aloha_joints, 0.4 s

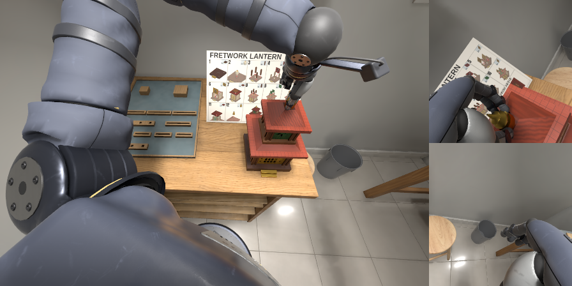R joints -20 132 28 111 101 -50 46, 529 -289 355, 0 0 -100, 100 0 0, 96, tips 15 -12 123, 21 106 124, 4 106 125, -13 107 122, -28 104 102. L joints 123 28 -111 114 77 -72 91, 515 64 284, 0 1 -100, -100 -5 0, 20, tips 15 -29 124, 24 -64 125, 6 -64 125, -10 -42 57, -22 -42 51. Torso joints 721. Base. Head 35 56. Camera 108 41 591, 46 32 -83, 58 -82 0
[2.152, 0.486, -1.944, 1.990, 1.345, -1.263, 1.586, 0.20, 0.015, -0.029, 0.124, 0.024, -0.064, 0.125, 0.006, -0.064, 0.125, -0.010, -0.042, 0.057, -0.022, -0.042, 0.051, -0.344, 2.302, 0.481, 1.934, 1.766, -0.868, 0.810, 1.00, 0.015, -0.012, 0.123, 0.021, 0.106, 0.124, 0.004, 0.106, 0.125, -0.013, 0.107, 0.122, -0.028, 0.104, 0.102, 0.721, 0.000, 0.000, 0.000, 0.613, 0.978]

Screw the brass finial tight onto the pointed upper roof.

[2.035, 0.691, -1.864, 1.940, 1.562, -0.903, 0.593, 0.05, 0.016, -0.049, 0.117, 0.022, -0.056, 0.123, 0.006, -0.054, 0.122, -0.011, -0.042, 0.056, -0.021, -0.042, 0.051, -0.344, 2.301, 0.481, 1.934, 1.765, -0.868, 0.809, 1.00, 0.015, -0.012, 0.123, 0.021, 0.106, 0.124, 0.004, 0.106, 0.125, -0.013, 0.107, 0.122, -0.028, 0.104, 0.102, 0.722, 0.000, 0.000, 0.000, 0.610, 0.977]
